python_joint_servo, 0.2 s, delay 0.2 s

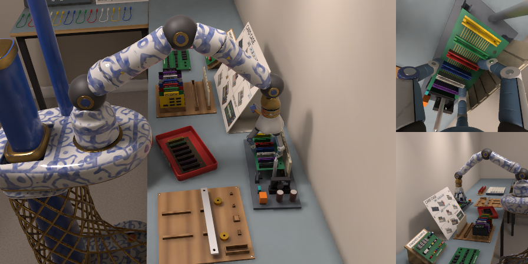R joints 1 53 -3 79 3 47 0, 624 -23 68, 3 0 -100, 100 -8 3, 72, tips 0 -48 147, 37 21 146, -36 22 146. Torso joints 576. Base. Camera 320 -1063 1003, 5 78 -63, 100 -9 -3
arm.servo_j([0.012, 0.917, -0.046, 1.375, 0.050, 0.818, 0.006])
arm.gripper.move(0.072)
arm.move_thumb(0.000, -0.048, 0.147)
arm.move_index(0.037, 0.021, 0.146)
arm.move_middle(-0.036, 0.022, 0.146)
torso.move(0.576)
base.move(0.000, 0.000, 0.000)

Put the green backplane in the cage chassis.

arm.servo_j([0.013, 0.943, -0.048, 1.342, 0.052, 0.834, 0.011])
arm.gripper.move(0.057)
arm.move_thumb(0.000, -0.036, 0.145)
arm.move_index(0.026, 0.011, 0.143)
arm.move_middle(-0.026, 0.014, 0.144)
